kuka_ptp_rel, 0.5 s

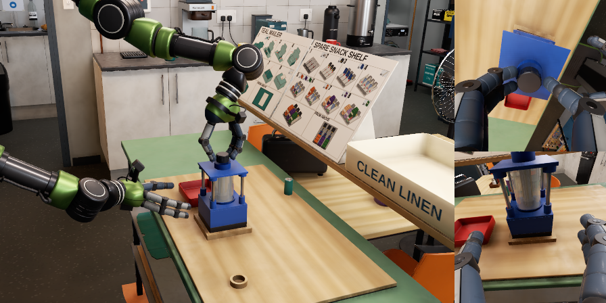R joints 4 -28 87 105 -46 -22, 425 -160 115, 96 0 -27, 0 -100 0, 126, tips 0 -75 146, 12 74 147, -12 74 147. L joints -34 52 29 29 -109 47, 548 -158 215, 0 0 -100, -98 -18 0, 34, tips 0 26 145, 12 -25 146, -12 -25 147. Torso joints 845. Base. Camera 166 -1206 644, 33 87 -35, 94 -35 1

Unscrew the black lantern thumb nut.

R: PTP_REL {A1 -0.07, A2 -0.02, A3 0.03, A4 0.03, A5 0.07, A6 -0.01}
L: PTP_REL {A1 0.90, A2 -5.92, A3 11.44, A4 6.14, A5 3.23, A6 15.80}
L: GRIP(8.0)
L: SET_thumb({thumb_x 0.0, thumb_y -14.7, thumb_z -4.9})
L: SET_index({index_x 0.0, index_y 10.5, index_z -3.0})
L: SET_middle({middle_x 0.0, middle_y 10.6, middle_z -3.8})
